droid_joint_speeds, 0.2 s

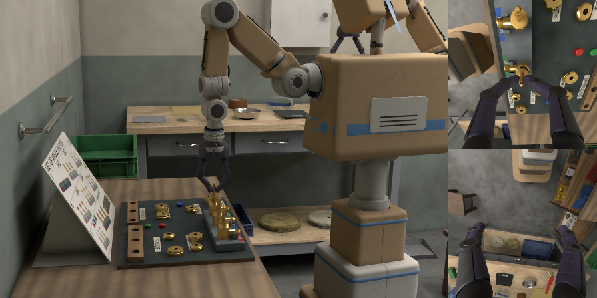R joints 156 -13 -146 64 -62 86 63, 393 -114 452, 0 0 -100, 0 100 0, 126, tips 0 -74 146, 0 74 147. L joints -3 138 -90 139 4 -2 -9, 25 520 120, 0 0 -100, 15 99 0, 5, tips 0 10 146, 0 -11 146. Torso joints 516. Base. Camera -1484 967 609, 93 -29 -23, -30 -95 1

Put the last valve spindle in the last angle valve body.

[0.00, 0.00, 0.00, 0.00, 0.00, 0.00, 0.00, 0.00, 0.000, 0.000, 0.000, 0.000, 0.000, 0.000, 0.00, -0.10, 0.01, -0.03, -0.01, -0.07, 0.00, 1.00, 0.000, 0.000, 0.000, 0.000, 0.000, 0.000, 0.000, 0.000, 0.000, 0.00]
